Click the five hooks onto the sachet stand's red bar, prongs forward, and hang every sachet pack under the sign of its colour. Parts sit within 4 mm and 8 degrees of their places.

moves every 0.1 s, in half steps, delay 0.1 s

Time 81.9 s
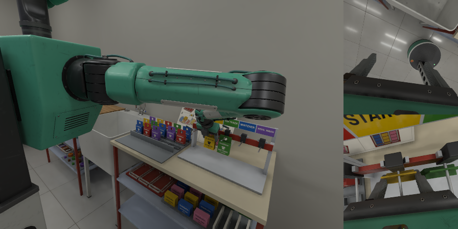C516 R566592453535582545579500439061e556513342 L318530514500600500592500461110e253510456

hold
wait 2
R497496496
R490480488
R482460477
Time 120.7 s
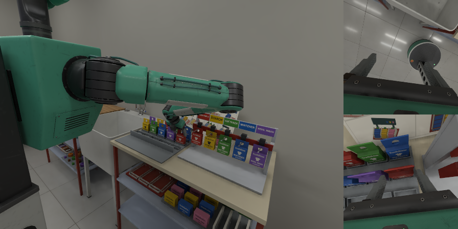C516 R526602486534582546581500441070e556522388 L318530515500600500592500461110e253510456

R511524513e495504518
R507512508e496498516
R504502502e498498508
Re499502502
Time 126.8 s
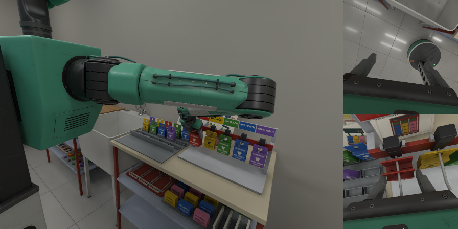C516 R545589459535582545579500439067e558516352 L318530514500600500592500461110e253510456

R459434474500500500503
R453448500e505486521
R442468533e511488566
R437488562e511492605
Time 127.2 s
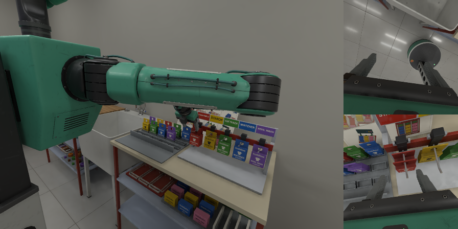C516 R536577456535582546580500439070e558513349 L318530514500600500592500461110e253510456

R432504575e507498625
R431512577500498500500
R428522573
R431534568
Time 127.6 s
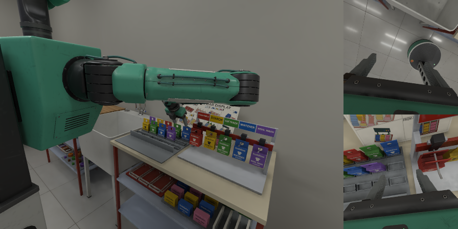C516 R522579472535582546580500440070e559513373 L318530515500600500592500461110e253510457

R436542568502498501500
R442546569e470526606
R455542560500498500500e470522588
R468532544e477518562
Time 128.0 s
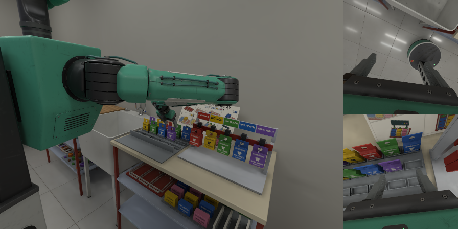C516 R509588487534582546580500441070e554518396 L318530514500600500592500461110e253510456

R483518525e487510534
R494506508
hold
hold
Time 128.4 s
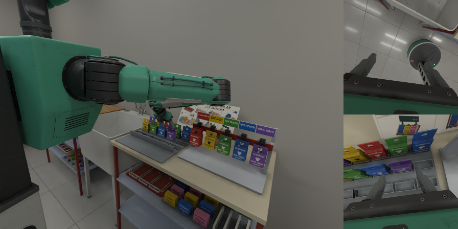C516 R505592492534582546581500441070e551520405 L318530514500600500592500461110e253510456

hold
R508514506
R513528514
R517538520
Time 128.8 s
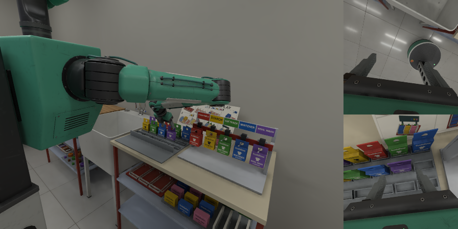C516 R506594493534582546581500441070e551520405 L318530514500600500592500461110e253510456

R518538521
R518536518
R517532515
R513528514e494508511
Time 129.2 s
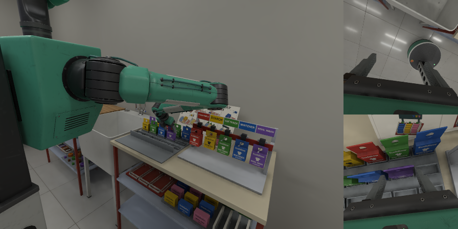C516 R510602497534582546581500441070e549524407 L318530515500600500592500461110e253510456

R510524512
R505512507
hold
R501498498
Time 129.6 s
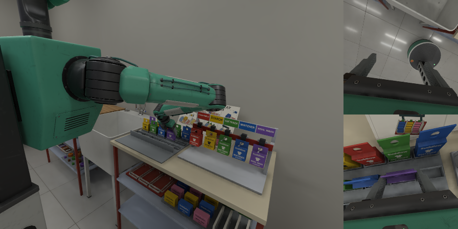C516 R511606500534582546581500441070e548526408 L318530515500600500592500461110e253510456

R502498496502500501497
hold
R501498498500500500497
hold
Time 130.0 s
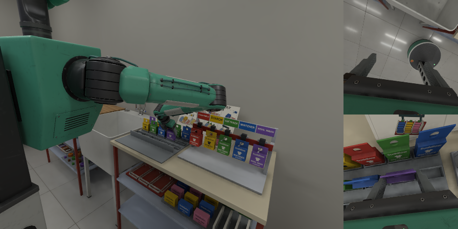C516 R512606500534582547581500441065e549526408 L318530514500600500592500461110e253510456

R501498498500500500497
hold
R500500496500500500497
hold
hold
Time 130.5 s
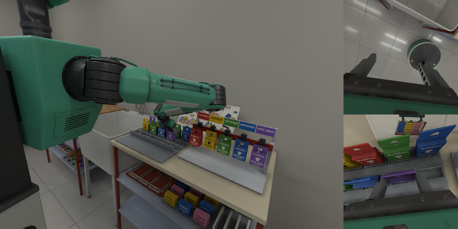C516 R511606500534582546581500441061e548526408 L318530514500600500592500461110e253510456

hold
R500478496
R502454492
R503428481
R503422463e519458467
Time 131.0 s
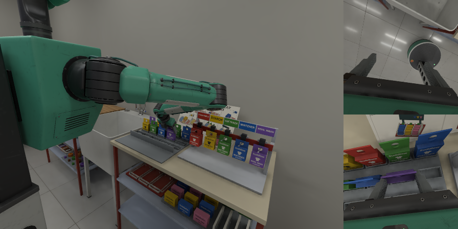C516 R512602499534582546581500441061e549524407 L318530515500600500592500461110e253510456

R504438435e525464448
R507468409e524484431
R510488390e527494413
R512498380e523498404
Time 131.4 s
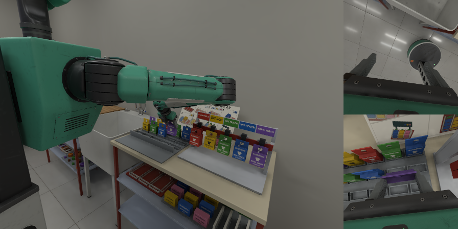C516 R512590487534582546581500441061e554518396 L318530515500600500592500461110e253510456

R521502380500502500500e521502389
R536500388e516496378
R556500396e509488365
R574500410
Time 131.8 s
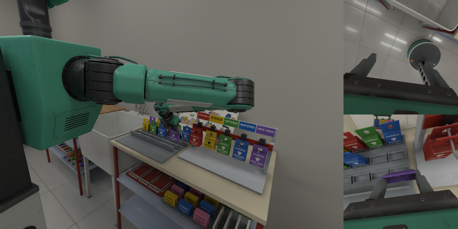C516 R517590463534582546580500440061e559518373 L318530514500600500592500461110e253510456

R589500420
R597500426
R598498429
R598498429
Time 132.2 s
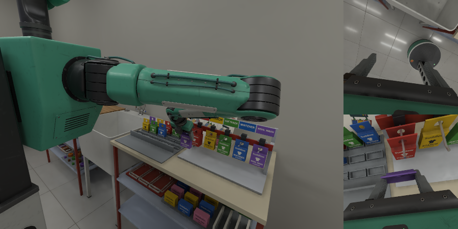C516 R534590446534582546580500440061e557515343 L318530514500600500592500461110e253510457

R598498429500502500500
R597500431
R597500431
R598498429
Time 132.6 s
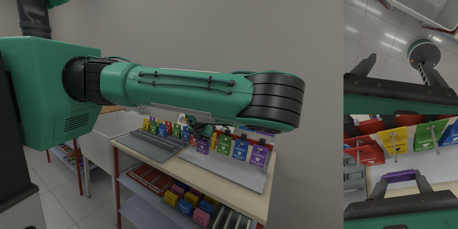C516 R554590432534582546580500440061e548513321 L318530514500600500592500461110e253510457

R597498431e464494439
R598498429e466496449
R597498431
R598498429501502498500
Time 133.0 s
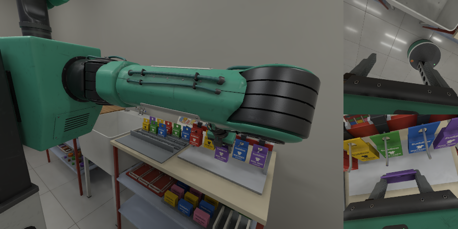C516 R575590418534582546580500440061e540511307 L318530514500600500592500461110e253510457

R594500432
R591498432e489494487
R573498446e493498492
R550498460e495500493
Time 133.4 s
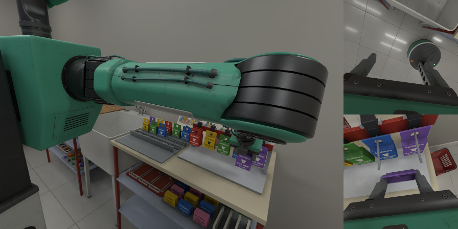C516 R595590403535582546579500439061e537509302 L318530514500600500592500461110e253510457

R524496481
R508498493
hold
hold
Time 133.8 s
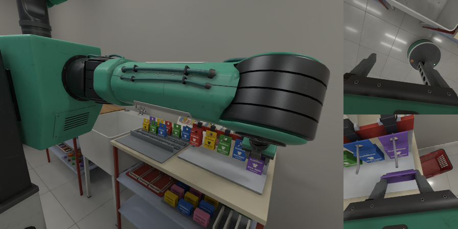C516 R602590398535582545579500439061e536509302 L318530514500600500592500461110e253509457

hold
hold
R496496498
R496496500
hold
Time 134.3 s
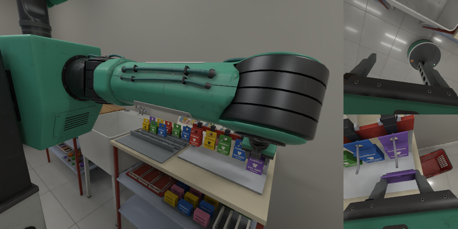C516 R602590398535582545579499439061e536509302 L318530514500600500592500461110e253509457

hold
hold
R507498508499500502500
R517498520
R521500529
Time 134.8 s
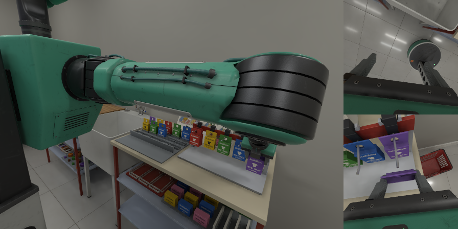C516 R602590399535582545579500439061e537509302 L318530514500600500592500461110e253509457

R523504530
R525504533
R525502533
R520504526
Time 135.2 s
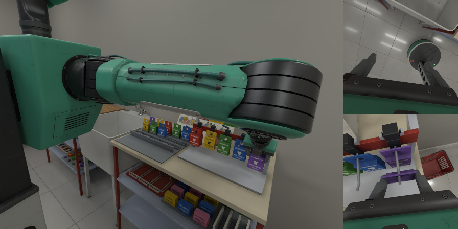C516 R607591406534582545579500439061e542510309 L318530514500600500592500461110e253509457

R514508516500500500500
R505506507
hold
hold
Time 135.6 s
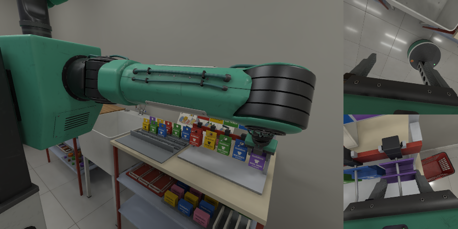C516 R611592410534583545579500439061e545511314 L318530514500600500592500461110e253509456

R499498497500500500506
hold
hold
hold
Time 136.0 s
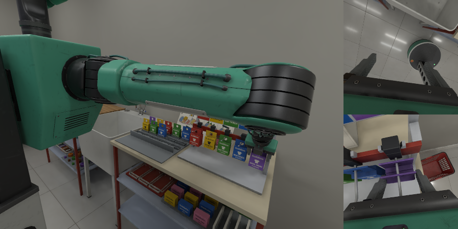C516 R611592410534583545579500439067e545511314 L318530514500600500592500461110e253509456

R496494498
R490478488
R481460476
R470438466e466500449
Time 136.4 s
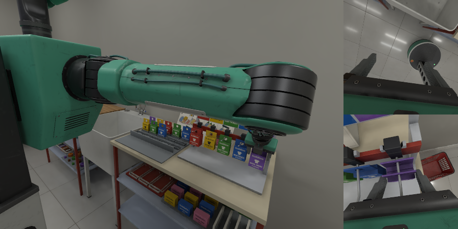C516 R610590409534583545579500439067e544510313 L318530514500600500592500461110e253509456

R458428467500500500503
R446438492
R432460523
R423482553
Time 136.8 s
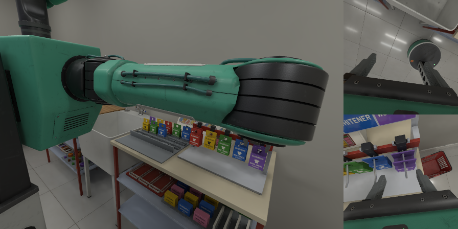C516 R600577405534583545579500439070e537510303 L318530514500600500592500461110e253510457

R418494568
R414500575e526510532
R412500574502498501500
R412498574
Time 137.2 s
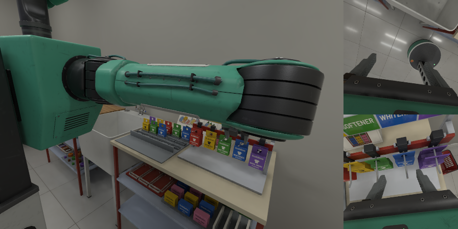C516 R583576420534583545579500439070e540510307 L318530515500600500592500461110e253509457

R416500571
R414500575
R414500575
R415500573
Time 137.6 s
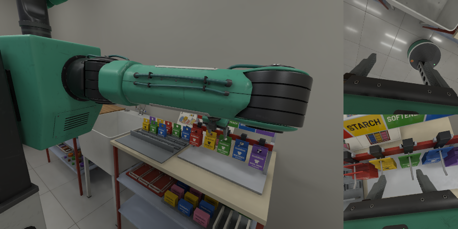C516 R566577435534582546580501440070e547511318 L318530514500600500592500461110e253509457

R415500573
R415500573501498498500
R415498573
R415498573
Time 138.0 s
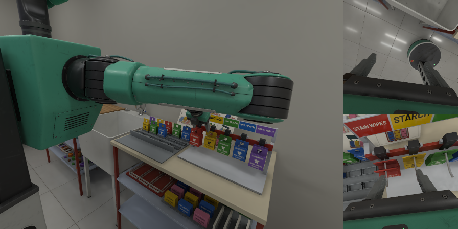C516 R548577451534582546580500440070e555513336 L318530514500600500592500461110e253509456

R414500575e522512619
R413502572e513506626
R416502571
R414506570
